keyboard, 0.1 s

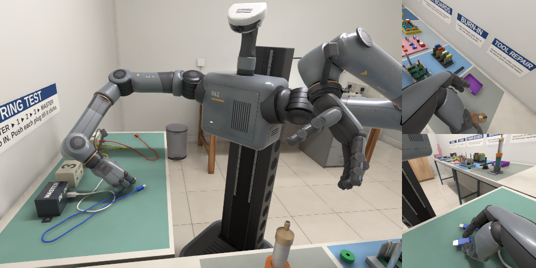R -234 481 732, 31 78 54, 76 14 -64, 1, tips 15 33 123, 24 56 125, 6 44 69, -13 41 61. L 228 185 379, -60 62 -51, -80 -40 45, 96, tips 17 13 122, 29 -106 123, 6 -107 125, -18 -107 121. Base. Camera 506, 2 36 93, 100 -5 0

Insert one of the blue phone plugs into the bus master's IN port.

R> a2 r6 s3 q4 x1 ring 0 1 0
